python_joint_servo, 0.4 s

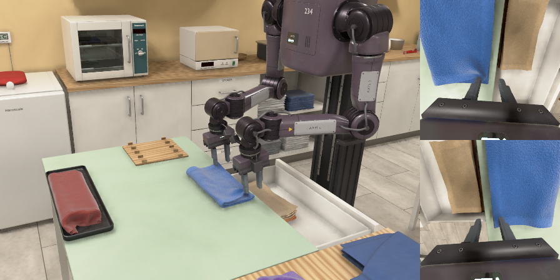R joints -7 4 -25 99 24 -99 -88, 356 -111 844, -14 0 -99, 99 -1 -14, 40. L joints -7 3 -24 99 20 -98 -86, 358 112 843, -14 0 -99, -99 0 14, 40. Torso joints 865. Base. Camera 1023 1096 1482, -42 -83 -38, -89 45 2
right.servo_j([-0.125, 0.063, -0.442, 1.725, 0.419, -1.723, -1.538])
right.gripper.move(0.040)
left.servo_j([-0.130, 0.053, -0.413, 1.723, 0.345, -1.717, -1.500])
left.gripper.move(0.040)
torso.move(0.865)
base.move(0.000, 0.000, 0.000)

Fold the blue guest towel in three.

right.servo_j([-0.091, 0.060, -0.453, 1.723, 0.415, -1.755, -1.524])
left.servo_j([-0.113, 0.060, -0.404, 1.749, 0.338, -1.758, -1.502])
